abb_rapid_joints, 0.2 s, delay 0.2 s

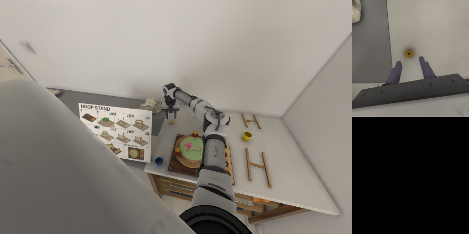R joints -14 89 -94 61 91 -86 33, 709 458 68, 1 -1 -100, 67 -74 1, 46. Torso joints 649. Base. Camera 236 51 646, 58 45 -68, 61 -79 0
MoveAbsJ [-14.2,88.8,-94.3,60.6,90.5,-86.0,33.0], vmax, fine, tool0;
g_MoveTo 46.1;
Set_torso [648.8];
Set_base [0.0,0.0,0.0];

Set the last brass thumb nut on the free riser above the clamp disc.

MoveAbsJ [-15.6,86.5,-94.7,58.2,88.9,-84.4,26.2], vmax, fine, tool0;
g_MoveTo 46.7;
Set_base [0.2,-0.1,0.0];
